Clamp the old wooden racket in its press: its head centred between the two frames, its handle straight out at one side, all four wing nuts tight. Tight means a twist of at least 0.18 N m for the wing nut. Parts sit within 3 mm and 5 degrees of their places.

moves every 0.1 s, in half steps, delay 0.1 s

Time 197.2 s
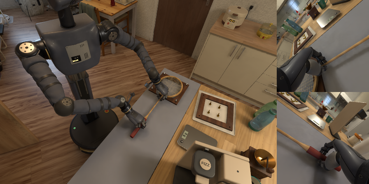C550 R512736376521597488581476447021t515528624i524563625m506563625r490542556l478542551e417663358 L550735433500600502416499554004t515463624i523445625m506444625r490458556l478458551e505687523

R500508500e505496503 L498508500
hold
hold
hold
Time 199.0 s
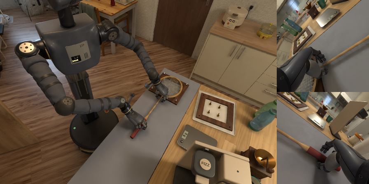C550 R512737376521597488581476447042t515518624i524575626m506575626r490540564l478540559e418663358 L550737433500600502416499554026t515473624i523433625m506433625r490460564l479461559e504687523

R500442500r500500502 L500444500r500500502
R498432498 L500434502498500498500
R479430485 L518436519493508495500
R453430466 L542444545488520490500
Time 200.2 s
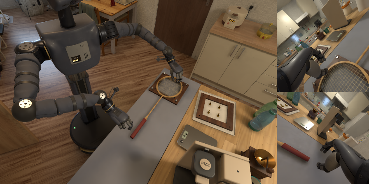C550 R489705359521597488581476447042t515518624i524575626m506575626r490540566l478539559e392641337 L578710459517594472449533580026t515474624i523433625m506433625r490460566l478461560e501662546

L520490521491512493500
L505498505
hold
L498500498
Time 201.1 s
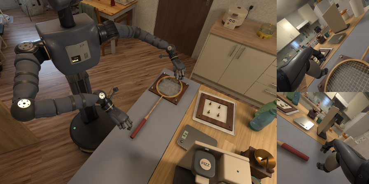C550 R489705359521597488581476447042t515518624i524575626m506575626r490540566l478539559e391641337 L582708463518592465457539581026t515474624i523433625m506433625r490460566l478461560e499668544

R498510521524508498500
R495512529534510498500
R494512538542514499500
R494510546550518497500e490518500
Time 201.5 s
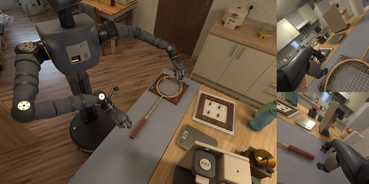C550 R488707364523597504578485439042t515518624i524575626m506575626r490540566l478539559e390644337 L582708463518592465457539581026t515474624i523433625m506433625r490460566l478461560e499668544

R495506554560522498500e488520500
R496500560569524498500e484528501
R499492561575528499500e482532501
R499480561583534500500e478534502
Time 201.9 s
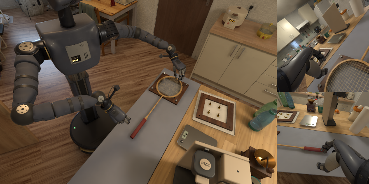C550 R488708377528586543567514427042t515518624i524575626m506575626r490540566l478539559e387650337 L582708463518592465457539581026t515474624i523433625m506433625r490460566l478461560e499668544

R502468559590538503500e474536503
R505456552596540504500e472538505
R507446541601542507500e468540506
R509436527605544510500e469540507
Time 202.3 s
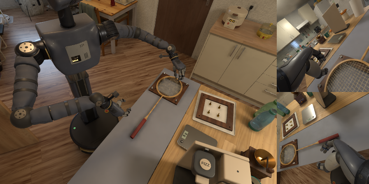C550 R489699392546543578545564438042t515518624i524575626m506575626r490540566l478539559e382658338 L582708463518592465457539581026t515474624i523433625m506433625r490460566l478461560e499668544

R510428508612546511500e465540508
R511420492616546512500e463540510
R508414474620546512500e462540513
R505412459625546509500e460540515
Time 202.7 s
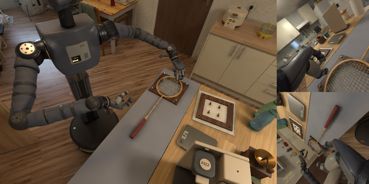C550 R492681394573482566525597498042t515518624i524575626m506575626r490540566l478539559e374666340 L582708463518592465457539581026t515474624i523433625m506433625r490460566l478461560e499668544

R501414439631546506500e458540517
R494420420635544503500
R485440405635544503500
R474466399633542503500
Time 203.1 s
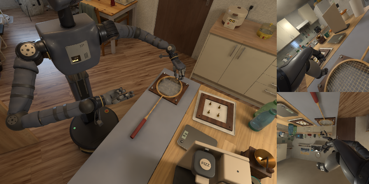C550 R493661378587451499534560573042t515518624i524575626m506575626r490540566l478539559e366674343 L582708463518592465457539581026t515474624i523433625m506433625r490460566l478461560e499668544

R466492396628542502500
R458518400622540503500
R454538411616540502500
R448556424610540503500e466526524
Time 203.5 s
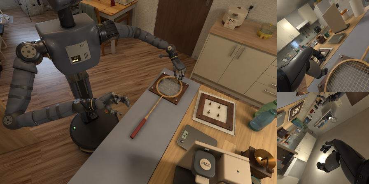C550 R486660353577489438559479578042t515518624i524575626m506575626r490540566l478539559e357680347 L581708463518592465457539581026t515474624i523433625m506433625r490460566l478461560e499668544

R443568441604538504500e467518520
R442572457594536504500e469516518
R442574472586536505500e473514517
R443572486578534507500e474512517
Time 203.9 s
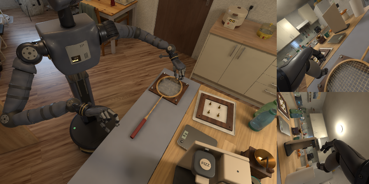C550 R473676339557547433576438521042t515518624i524575626m506575626r490540566l478539559e349684352 L582708463518592465457539581026t515474624i523433625m506433625r490460566l478461560e499668544

R444568495568532508500e476508516
R448560503558528508500e480506514
R453550510550526508500e484506511
R459542511542522509500
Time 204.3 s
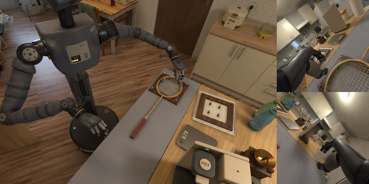C550 R460693338540580456577444469042t515518624i524575626m506575626r490540566l478539559e343686355 L582708463518592465457539581026t515474624i523433625m506433625r490460566l478461560e499668544

R468532512532516509500
R475524510523512506500
R483516507515510505500
R490508504509506503500
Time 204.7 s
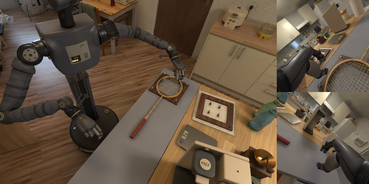C550 R452701341531591474574460446042t515518624i524575626m506575626r490540566l478539559e340687357 L581708463518592465457539581026t515474624i523433625m506433625r490460566l478461560e499668544

hold
hold
R500500498
B499500499
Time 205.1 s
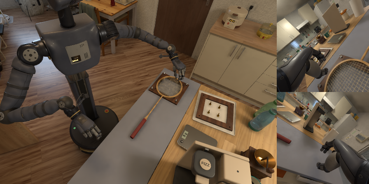C550 R450702342530593477573463443042t515518624i524575626m506575626r490540566l478539559e340687357 L581708463518592465457539581026t515474624i523433625m506433625r490460566l478461560e499668544

B497500495
B493500490
B490500485
B487500481
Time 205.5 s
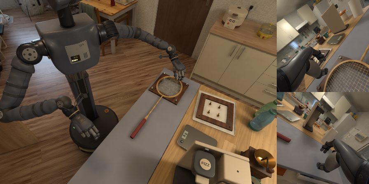C550 R447702342529593477572463441042t515518624i524575626m506575626r490540566l478539559e338687359 L580708461517592465458539582026t515474624i523433625m506433625r490460566l478461560e499668544

B484500476
B481501472
R498500500 L500500498 B478501467
B475501464
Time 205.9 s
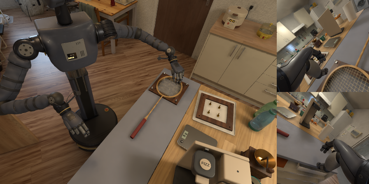C550 R433702345527593474567463436042t515518624i524575626m506575626r490540566l478539559e326687370 L575708452514592464465539585026t515474624i523433625m506433625r490460566l478461560e501668542

B472501461
R498498502 L498498502 B470501456
R498498502 B467502452
B465502448
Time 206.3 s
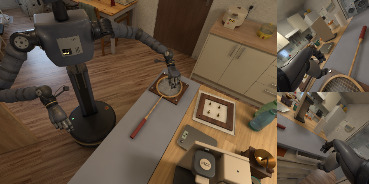C550 R410702353524593471558462428042t515518624i524575626m506575626r490540566l478539559e309687390 L565708441510592462476539589026t515474624i523433625m506433625r490460566l478461560e504668539

B462502446
B460502442
B458503438
L500500500 B455503435
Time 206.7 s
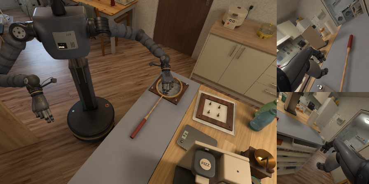C550 R381702367518593467544462418042t515518624i524575626m506575626r490540566l478539559e288687421 L550708426503592461493539592026t515474624i523433625m506433625r490460566l478461560e506668535

B453503433
B452503430
B450504427
R500500502 B449504425
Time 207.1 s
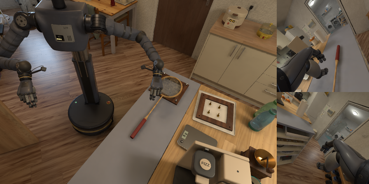C550 R350702392511593464526462411042t515518624i524575626m506575626r490540566l478539559e271687463 L527708413494592461512539591026t515474624i523433625m506433625r490460566l478461560e508668528

B448504424
B446504423
R500498500 L500500500500502500500 B445504421
B444505419
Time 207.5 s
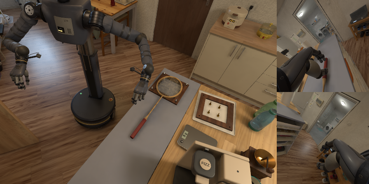C550 R322702427502593463503463407042t515518624i524575626m506575626r490540566l478539559e263687514 L499708404485592464534539585026t515474624i523433625m506433625r490460566l478461560e509668521

B444505417
B443505418
B443505418
B442505417
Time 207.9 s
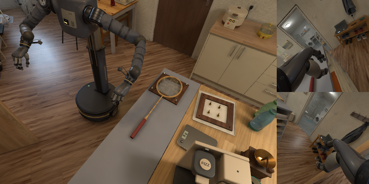C550 R302702470492593463479462410042t515518624i524575626m506575626r490540566l478539559e268687570 L468708403476592469556539573026t515474624i523433625m506433625r490460566l478461560e507668512

B442505417
B443505417
B444505417
B444505418
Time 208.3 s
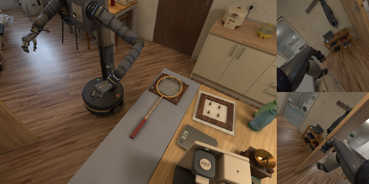C550 R295702519483593467456462418042t515518624i524575626m506575626r490540566l478539559e288687624 L437708410469592476573539556026t515474624i523433625m506433625r490460566l478461560e504668505

B444505420
B445505421
B446505423
L502500500 B447505425
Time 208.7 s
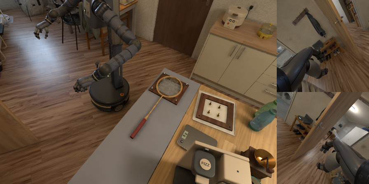C550 R300702565475593472437462432042t515518624i524575626m506575626r490540566l478539559e321687669 L409708424464592485585539535026t515474624i523433625m506433625r490460566l478461560e498668499

R502500498 B448504428
B450504431
B452504432
B454504435
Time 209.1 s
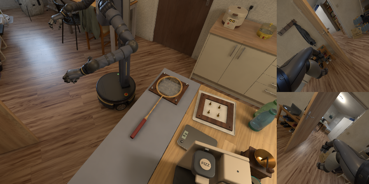C550 R316702606469593479423462449042t515518624i524575626m506575626r490540566l478539559e360687702 L388708443461592494591539514026t515474624i523433625m506433625r490460566l478461560e493668495

B455503439
B457503443
L502500498 B459503445
R500500498 L502500498 B462503448
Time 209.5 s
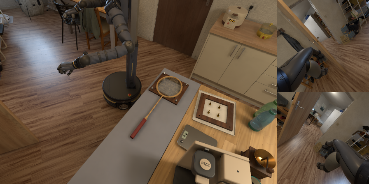C550 R336702638465593486414462466042t515518624i524575626m506575626r490540566l478539559e401687723 L374708463461592502592539495026t515474624i523433625m506433625r490460566l478461560e486668492

B465502453
B467502457
L500502498 B469502460
R500500498 B472501464
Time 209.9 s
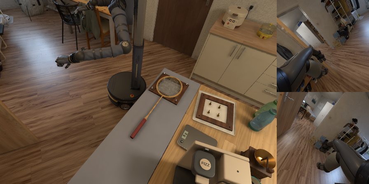C550 R357702659463593492409462481042t515518624i524575626m506575626r490540566l478539559e436687733 L365708481462592509590539480026t515474624i523433625m506433625r490460566l478461560e481668491

L500500500500498500500 B475501470
L500502498 B477501473
B480501476
B483500480
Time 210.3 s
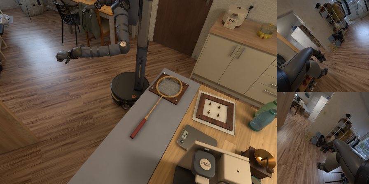C550 R373702671463593496408462491042t515518624i524575626m506575626r490540566l478539559e462687736 L362708493463592512587539471026t515474624i523433625m506433625r490460566l478461560e478668491

B486500483
R498500498 L500500498 B489500486
B493500489
B496500493
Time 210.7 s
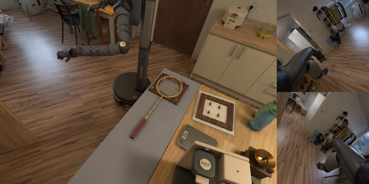C550 R382702676462593498407462496042t515518624i524575626m506575626r490540566l478539559e475687737 L362708499464592514586539467026t515474624i523433625m506433625r490460566l478461560e477668491

hold
hold
hold
hold
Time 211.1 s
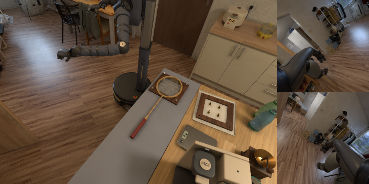C550 R383702677462593498407462496042t515518624i524575626m506575626r490540566l478539559e477687736 L362708499464592514586539466026t515474624i523433625m506433625r490460566l478461560e477668491

hold
hold
hold
hold
hold
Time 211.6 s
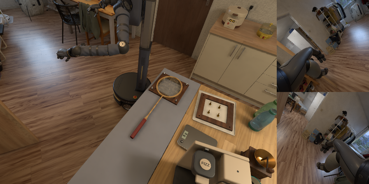C550 R383702677462593498407462497042t515518624i524575626m506575626r490540566l478539559e477687737 L361708500464592515586539466026t515474624i523433625m506433625r490460566l478461560e477668491

hold
B498500502
B492500509
B483500520
L508498497 B474499532
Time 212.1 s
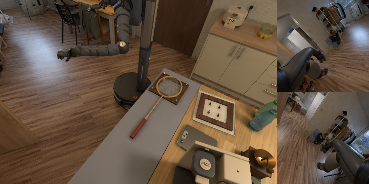C550 R383702676463593498407463496042t515518624i524575626m506575626r490540566l478539559e478687736 L363708499464592514586539466026t515474624i523433625m506433625r490460566l478461560e479668491

R507494495 B466498543
B459498550
L506498497 B452497556
R502500502 B446496564
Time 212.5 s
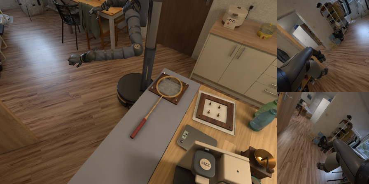C550 R392702660463593494408463486042t515518624i524575626m506575626r490540566l478539559e479687730 L391708482463592510589539476026t515474624i523433625m506433625r490460566l478461560e507668487

B441495569
B437495571
B434495572
B432494574
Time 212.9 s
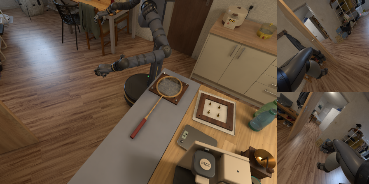C550 R411702634465593487413463468042t515518624i524575626m506575626r490540566l478539559e482687720 L447708458461592503592539495026t515474624i523433625m506433625r490460566l478461560e559668487

R500500502 B432494575
B433494572
B434495569
B437495566
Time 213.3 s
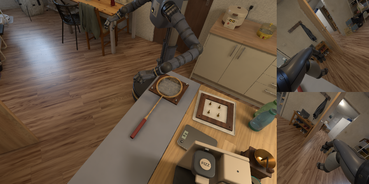C550 R440702609469593479423462448042t515518624i524575626m506575626r490540566l478539559e488687709 L516708447461592493591539516026t515474624i523433625m506433625r490460566l478461560e618668501

B441496563
R496500503 B446496557
B452497550
B460497542
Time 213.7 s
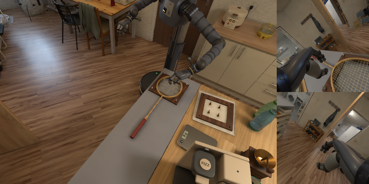C550 R470702594474593473435462434042t515518624i524575626m506575626r490540566l478539559e496687702 L576708451463592486585539534026t515474624i523433625m506433625r490460566l478461560e665668525

L494500499 B467498534
R494504499 B475498525
R494504501 B484499516
L492502499 B492499507
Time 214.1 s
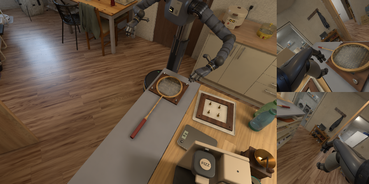C550 R487702589477593470443462427042t515518624i524575626m506575626r490540566l478539559e501687699 L610708459465592481581539544026t515474624i523433625m506433625r490460566l478461560e690668542

hold
R496502499
hold
L502500500
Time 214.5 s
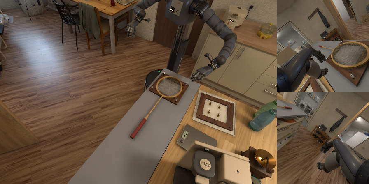C550 R489702589477593470444462426042t515518624i524575626m506575626r490540566l478539559e503687700 L612708460466592481581539544026t515474624i523433625m506433625r490460566l478461560e692668544

hold
hold
hold
hold
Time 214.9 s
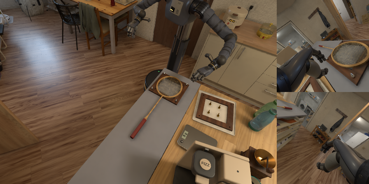C550 R489702589477593470444462426042t515518624i524575626m506575626r490540566l478539559e502687699 L613708460466592481580539545026t515474624i523433625m506433625r490460566l478461560e692668544

hold
B500500500
B504500505
B515500518
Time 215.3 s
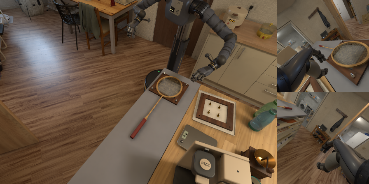C550 R489702589478593470444462426042t515518624i524575626m506575626r490540566l478539559e502687699 L613708460466592481580539545026t515474624i523433625m506433625r490460566l478461560e692668544

L498502498 B528501536
R492506491 L495504493 B539502556
L499506492 B547503567
R501502492 B553504573
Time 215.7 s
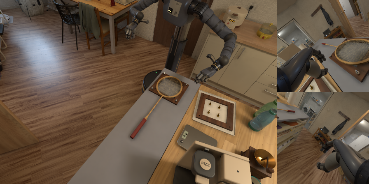C550 R485702572480592468451462422042t515518624i524575626m506575626r490540566l478539559e489687683 L620707454468592478576539551026t515474624i523433625m506433625r490460566l478461560e692668544

B555505575
B554505573
B550505565
B543504554
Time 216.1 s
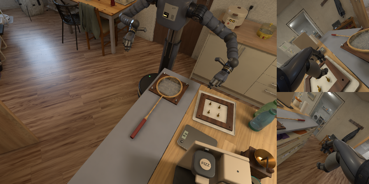C550 R486702530487593465468462413042t515518624i524575626m506575626r490540566l478539559e466687640 L642708444473592472564539566026t515474624i523433625m506433625r490460566l478461560e693668548

B532503539
R501496506 L501498504 B519502522
L501496506
R500496512 L499494506
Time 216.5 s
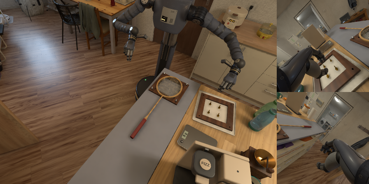C550 R490702505492593464480463409042t515518624i524575626m506575626r490540566l478539559e456687612 L656709439477592469555539574026t515474624i523433625m506433625r490460566l478461560e694668550

hold
hold
hold
hold
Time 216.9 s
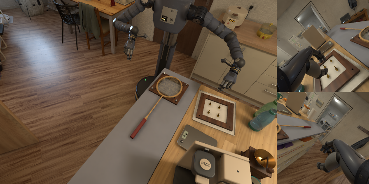C550 R490702507492593463480462410042t515518624i524575626m506575626r490540566l478539559e456687613 L656708440477592469555539574026t515474624i523433625m506433625r490460566l478461560e693668549

hold
hold
hold
hold
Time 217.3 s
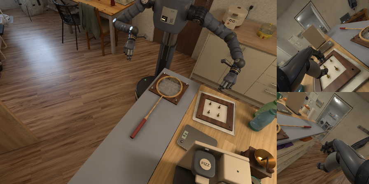C550 R490702506492593463480462410042t515518624i524575626m506575626r490540566l478539559e456687613 L656708440477592469555539574026t515474624i523433625m506433625r490460566l478461560e693668549

L489506470511494494500t500507500i500493500m500494500 B500500500
L480510443520486488500t500510500i500490500m500490500
L481510440522484486500
L486512454522486488500
